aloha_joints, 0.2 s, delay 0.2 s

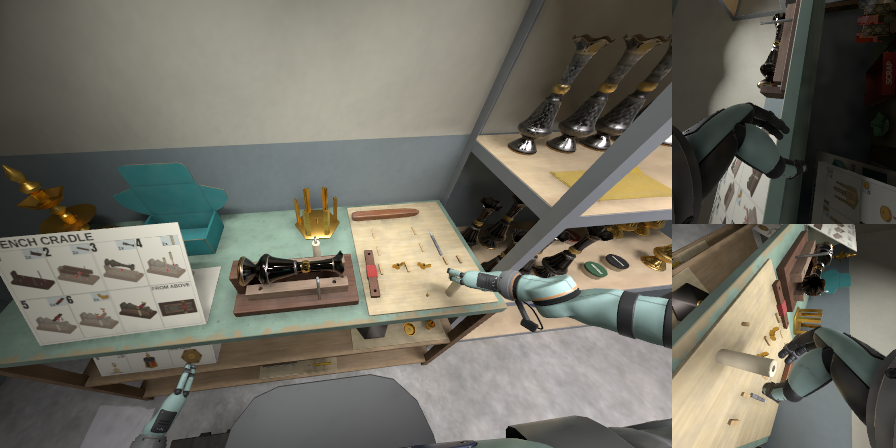R joints -4 91 -35 116 -6 -2 24, 370 -395 913, 60 -22 -77, 35 94 0, 40, tips 13 13 104, 17 66 105, 3 66 105. L joints 11 58 -99 82 -58 -106 153, 244 369 759, 84 22 -50, -52 59 -61, 44, tips 13 -10 104, 17 -67 105, 3 -67 105. Torso joints 332. Base. Head -6 44. Camera 95 -9 1462, 68 -8 -73, -11 -99 1
[0.187, 1.018, -1.728, 1.426, -1.012, -1.849, 2.669, 0.55, 0.013, -0.010, 0.104, 0.017, -0.067, 0.105, 0.003, -0.067, 0.105, -0.075, 1.590, -0.613, 2.026, -0.107, -0.033, 0.419, 0.50, 0.013, 0.013, 0.104, 0.017, 0.066, 0.105, 0.003, 0.066, 0.105, 0.332, 0.000, 0.000, 0.000, -0.110, 0.774]

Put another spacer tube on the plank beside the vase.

[0.187, 1.018, -1.728, 1.425, -1.012, -1.849, 2.669, 0.55, 0.013, -0.010, 0.104, 0.017, -0.067, 0.105, 0.003, -0.067, 0.105, -0.035, 1.474, -0.685, 1.936, -0.151, -0.024, 0.366, 0.50, 0.012, 0.012, 0.104, 0.018, 0.065, 0.105, 0.003, 0.066, 0.105, 0.332, 0.000, 0.000, 0.000, -0.110, 0.774]
